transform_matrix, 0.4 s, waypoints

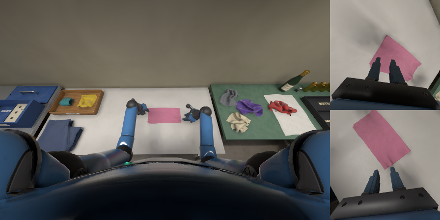R 497 -167 128, 25 42 -87, 89 -46 3, 31. L 560 163 114, 30 -26 -92, 37 -86 36, 28. Base. Head 0 60. Camera 97 0 946, 50 0 -87, 0 -100 0
right matrix: 0.382 0.890 0.250 0.497 0.782 -0.455 0.425 -0.167 0.492 0.034 -0.870 0.128; gripper: 0.031
left matrix: 0.879 0.371 0.298 0.560 0.448 -0.857 -0.255 0.163 0.161 0.358 -0.920 0.114; gripper: 0.028
base: 0.000 0.000 0.000
head: 0.001 1.048

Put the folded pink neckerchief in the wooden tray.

right matrix: -0.043 0.948 0.316 0.488 0.925 -0.082 0.372 -0.134 0.379 0.308 -0.873 0.151
left matrix: 0.922 0.296 0.250 0.581 0.350 -0.914 -0.207 0.130 0.167 0.278 -0.946 0.129; gripper: 0.031
